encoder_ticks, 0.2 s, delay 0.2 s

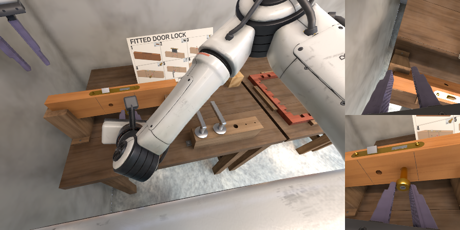R joints 104 -6 -116 120 -145 87 149, 438 91 157, 82 22 -53, 3 -94 -34, 29. L joints 123 34 -122 56 119 -95 43, 571 337 298, 0 0 -100, 46 -89 0, 38. Torso joints 359. Base. Head -10 53. Camera 143 -12 519, 59 -10 -80, -17 -99 0
3232,1982,726,3413,402,3041,3741,29,3448,2436,655,2688,3402,965,2539,38,359,0,0,2048,1938,2653

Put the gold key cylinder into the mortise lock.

3231,1995,721,3393,393,3015,3724,0,3448,2436,655,2688,3402,965,2539,38,359,0,0,2048,1939,2652
